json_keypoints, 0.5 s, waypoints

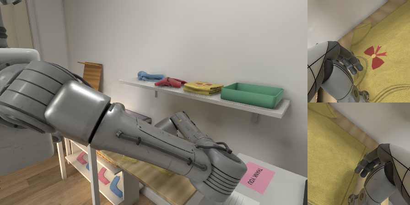R 624 -153 783, 0 0 -100, 100 3 0, 48, tips 13 19 134, 24 83 135, 6 83 135, -11 84 131. L 617 138 778, 0 0 -100, -100 -3 0, 46, tips 14 -21 134, 25 -83 135, 6 -84 135, -11 -84 131. Base. Camera 2 -589 1299, 70 66 -29, 69 -72 2
{"right": {"points": [624.4, -152.9, 903.5, 590.3, -154.6, 783.6, 657.9, -152.3, 783.4], "thumb": [13.4, 18.9, 133.8], "index": [24.5, 82.8, 135.1], "middle": [6.2, 82.7, 135.2], "ring": [-11.0, 83.7, 131.2]}, "left": {"points": [616.8, 137.9, 897.8, 583.7, 136.8, 777.9, 649.7, 138.9, 777.8], "thumb": [13.8, -21.0, 133.8], "index": [25.0, -82.6, 135.3], "middle": [6.1, -84.0, 135.2], "ring": [-11.0, -84.5, 131.2]}, "base": [0.0, 0.0, 0.000]}

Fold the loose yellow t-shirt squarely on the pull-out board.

{"right": {"points": [625.0, -153.4, 895.3, 591.6, -154.9, 775.3, 658.8, -152.7, 775.4], "thumb": [13.7, 18.8, 133.8], "index": [24.5, 82.9, 135.1], "middle": [6.2, 82.5, 135.1], "ring": [-11.0, 83.6, 131.2]}, "left": {"points": [616.2, 137.1, 897.1, 582.4, 135.8, 777.2, 649.7, 138.2, 777.1], "thumb": [13.0, -19.1, 133.5], "index": [25.0, -82.6, 135.2], "middle": [6.1, -82.6, 134.9], "ring": [-11.0, -83.0, 131.2]}, "base": [0.2, -0.1, 0.000]}
